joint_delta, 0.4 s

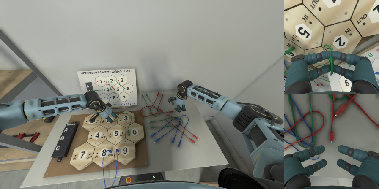R joints 57 47 -73 78 69 -78 21, 522 -303 59, 1 -2 -100, 99 15 1, 25, tips 19 -21 109, 19 20 109, -19 20 109, -19 -19 109. L joints 87 50 -112 106 -101 56 105, 462 172 98, 11 -15 -98, 71 71 -3, 0, tips 19 5 109, 19 -7 109, -19 -9 109, -19 8 109. Torso joints 772. Base. Head -5 48. Camera 133 -7 670, 67 -6 -74, -9 -100 0

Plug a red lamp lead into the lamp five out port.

R462455491419481557493499t500500500i500501500m500500500r500500500 L471485493475480475502500t500495497i500507495m500507495r500493495 B500500500
